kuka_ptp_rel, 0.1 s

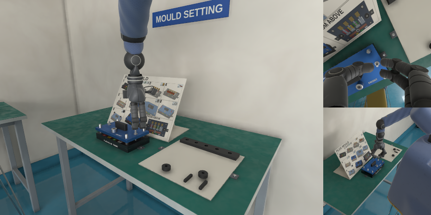R joints 104 37 -122 116 -65 0 -89, 669 -193 867, 0 0 -100, -27 -96 0, 14, tips 0 -19 159, 15 17 160, -15 17 160. Torso joints 713. Base. Camera 378 -854 1136, 51 82 -26, 85 -53 -1

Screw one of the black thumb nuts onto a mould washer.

PTP_REL {A1 0.44, A2 0.16, A3 0.28, A4 0.24, A5 -0.40, A6 0.43, A7 0.12}
GRIP(13.4)
